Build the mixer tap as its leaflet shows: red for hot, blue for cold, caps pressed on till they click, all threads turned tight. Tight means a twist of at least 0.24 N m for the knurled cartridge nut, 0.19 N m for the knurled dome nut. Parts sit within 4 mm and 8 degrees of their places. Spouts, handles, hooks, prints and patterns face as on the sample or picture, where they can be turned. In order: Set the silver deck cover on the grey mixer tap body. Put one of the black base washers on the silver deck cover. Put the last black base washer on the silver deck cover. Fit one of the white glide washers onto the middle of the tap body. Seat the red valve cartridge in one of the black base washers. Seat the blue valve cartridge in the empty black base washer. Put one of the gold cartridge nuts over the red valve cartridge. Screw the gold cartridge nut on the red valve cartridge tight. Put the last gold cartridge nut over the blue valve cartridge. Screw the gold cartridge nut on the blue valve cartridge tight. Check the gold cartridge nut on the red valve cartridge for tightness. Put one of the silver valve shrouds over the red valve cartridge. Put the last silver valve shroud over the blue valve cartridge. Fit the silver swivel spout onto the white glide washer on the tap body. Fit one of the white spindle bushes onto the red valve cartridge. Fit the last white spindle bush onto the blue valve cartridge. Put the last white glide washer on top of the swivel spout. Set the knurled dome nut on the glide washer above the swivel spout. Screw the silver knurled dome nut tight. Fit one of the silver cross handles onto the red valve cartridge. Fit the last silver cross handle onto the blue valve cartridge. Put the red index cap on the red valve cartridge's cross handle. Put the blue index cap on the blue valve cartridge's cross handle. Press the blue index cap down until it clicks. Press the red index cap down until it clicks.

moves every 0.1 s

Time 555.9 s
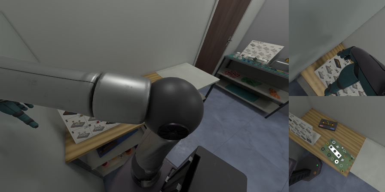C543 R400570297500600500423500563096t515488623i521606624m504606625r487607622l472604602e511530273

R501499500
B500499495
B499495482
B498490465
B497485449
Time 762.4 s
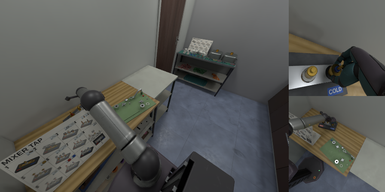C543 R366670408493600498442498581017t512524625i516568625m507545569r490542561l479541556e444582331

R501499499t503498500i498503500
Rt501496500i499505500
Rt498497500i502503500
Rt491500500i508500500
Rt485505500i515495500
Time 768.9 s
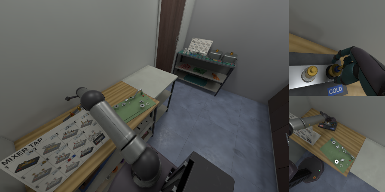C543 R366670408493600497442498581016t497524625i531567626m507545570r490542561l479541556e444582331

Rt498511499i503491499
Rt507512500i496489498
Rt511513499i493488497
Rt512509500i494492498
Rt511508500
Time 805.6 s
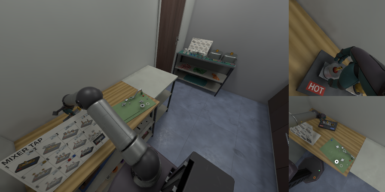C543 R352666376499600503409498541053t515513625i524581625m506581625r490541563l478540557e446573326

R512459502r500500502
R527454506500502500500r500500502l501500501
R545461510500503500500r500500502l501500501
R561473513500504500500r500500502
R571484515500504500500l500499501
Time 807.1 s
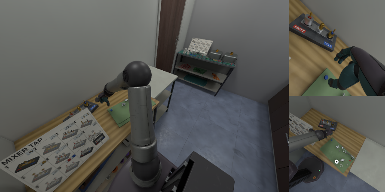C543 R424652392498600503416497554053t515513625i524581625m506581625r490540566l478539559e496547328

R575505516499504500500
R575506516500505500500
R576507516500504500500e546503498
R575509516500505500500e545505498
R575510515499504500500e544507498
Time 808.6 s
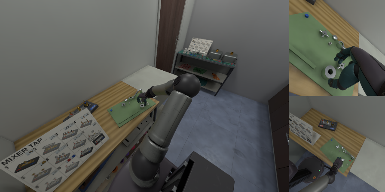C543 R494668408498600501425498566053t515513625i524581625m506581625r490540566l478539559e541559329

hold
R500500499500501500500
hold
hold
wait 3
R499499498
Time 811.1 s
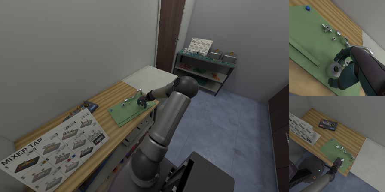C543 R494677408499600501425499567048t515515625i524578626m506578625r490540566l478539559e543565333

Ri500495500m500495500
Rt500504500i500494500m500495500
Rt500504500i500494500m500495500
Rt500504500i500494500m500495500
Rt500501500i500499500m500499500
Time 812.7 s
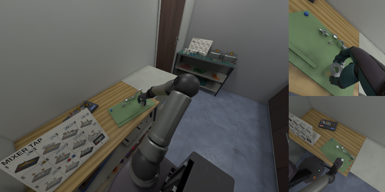C543 R494669408499600501425499567036t515521624i524570625m506572625r490541558l478541553e541559329

hold
hold
Rr500501499l500501499
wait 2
R495492499
R488484499
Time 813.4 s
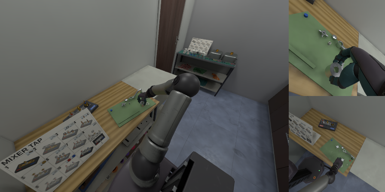C543 R494667408499600501425499567036t515521624i524570625m506572625r490542556l478542551e540558329

R471476499
R454472499
R440473499
R432476498
R429479498
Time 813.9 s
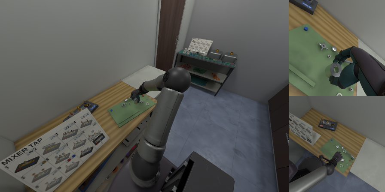C543 R477658408499600501425499567036t515521624i524570625m506572625r490542556l478542551e528551328

R428482499
R427484499
R427486499
R427487499t503518496r499501499
R427488498
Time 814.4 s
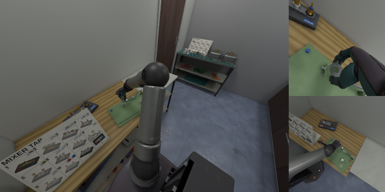C543 R449652408499600501425499567036t515520624i524570625m506572625r490543556l478542551e508548330

R426489498500500500500
R426490499
R426491499
R426492499
R426492498
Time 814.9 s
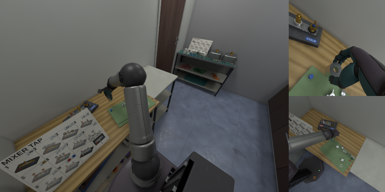C543 R426650409499600500426499567036t516520624i524571625m506572625r490543556l478542551e490551332

R427494498
R427494499
R427496499
R426496499
R426498499
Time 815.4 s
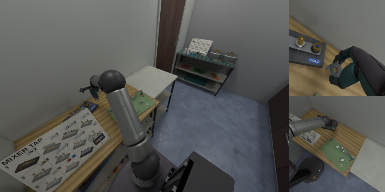C543 R397648409499600500426499567036t516520624i524571625m506572625r490543556l478542551e469558332

R426500498500500500500
R429502498
R442505498
R458507499
R477506499
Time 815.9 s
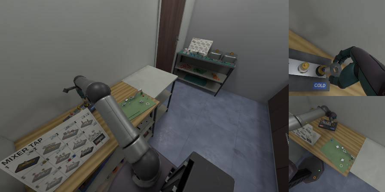C543 R369649409500600500426500567036t516520624i524571625m506572625r490543556l478542551e452573333

R489503500
hold
hold
hold
hold
Rt500518496m500492498
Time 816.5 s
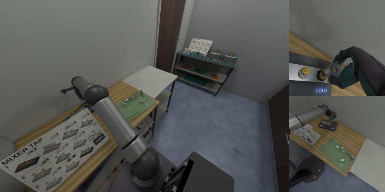C543 R365650409500600500426500567036t516520624i524571625m506572625r490543556l478542551e450576333

hold
R502499500
R503499500
hold
hold
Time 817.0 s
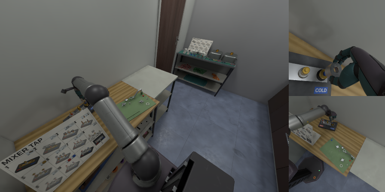C543 R366650409500600500426499567036t515521624i524571625m507572625r490543556l478542551e450576333

hold
R501502499
R501505498
R501511498t503518496
R501517499
R501521499501500500500
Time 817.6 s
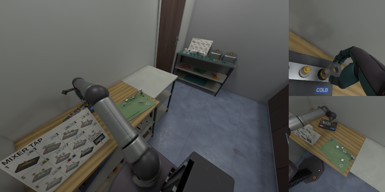C543 R366653409500600500426500567036t516521624i524571625m507572625r490543556l478542551e450576333

R501522500
R501518499
R501513500
R502508499
hold
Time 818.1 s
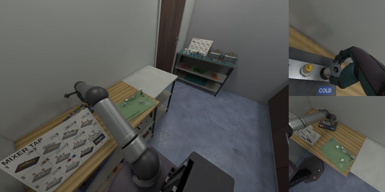C543 R366660409500600501426499567036t516520624i524571625m507572625r490543556l478542551e449579334

hold
R501499500
hold
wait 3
R501500500
R501503500
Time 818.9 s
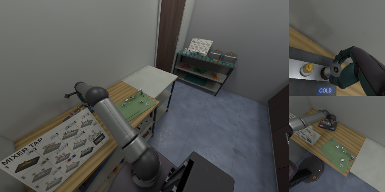C543 R366661409500600501426499567036t516520624i524571625m507572625r490543556l478542551e449579334

R501505500
R501506500
R501507499
R501507499
R501507499
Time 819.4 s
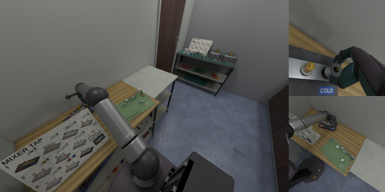C543 R366663409500600501426499567036t516520624i524571625m507572625r490543556l478542551e448580334

R501507500
R501507500
R501507500
R501507500
R501507499
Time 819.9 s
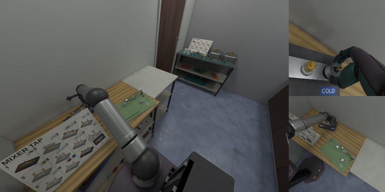C543 R366667409500600501426499567036t516520624i524571625m507572625r490543556l478542551e448582335

R501507499
hold
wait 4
R501500500t500510498i499495499m500496499
Rt500501500i500499500m500499500
Rt500498500i500502500m500502500
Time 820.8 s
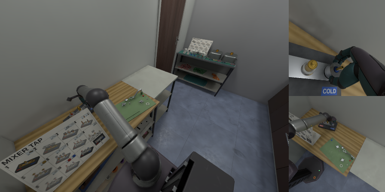C543 R366668409500600501426499567038t516519625i524571625m507572625r490543556l478542551e448583335

Rt500497500i500504500m500504500
Rt500493500i500509500m500508500r500499502l500499501
Rm500507500r500498504l500499502
Rt500497500i499505500m500504500r501497505l501498505
Rr500499506l501499503
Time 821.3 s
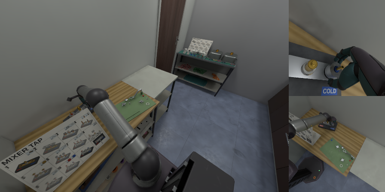C543 R366669409500600501426499567053t515513625i524580625m507580625r490540560l478540555e448583335

R501491499l501498505
R501475499r500500504
R508462501501498499500r500500502
R522457505502494498500r500500502l500500502
R540465510502490496500
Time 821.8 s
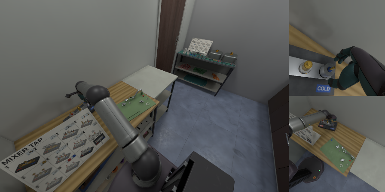C543 R369658410501600502424499564052t516513625i523580625m507580625r490540566l478539559e450578334

R555477514503486495500
R565488517503484495500
R569495517504483495500
R571499517504482495500
R571501517505482495500
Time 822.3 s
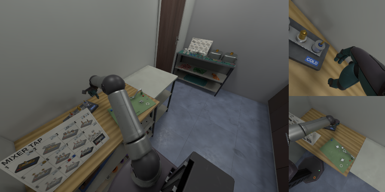C543 R394655416507599508412502547053t516513625i523580625m507580625r490540566l478539560e468568340

R571503517505482495500
R571504517505482495500
R571506517505482495500
R571507517505482496500
R571508517506483496500
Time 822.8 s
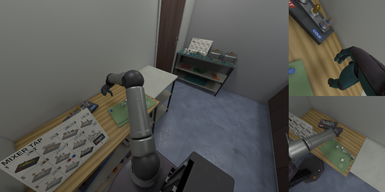C543 R422657424510598518403506524053t516513625i523580625m507580625r490540566l478539560e490566347

R571510516506483497500
R571511516506483497500
R571513516506482497500
R570515517506482497500
R569518517507483498500
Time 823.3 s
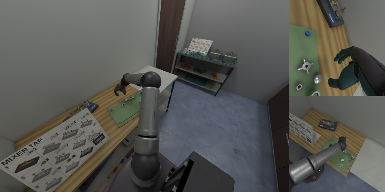C543 R443660429509596527400508503053t516513625i523580625m507580625r490540566l478539560e508568350

R564523515507484498500
R556529512506485498500
R542528509505488499500
R525520505
hold
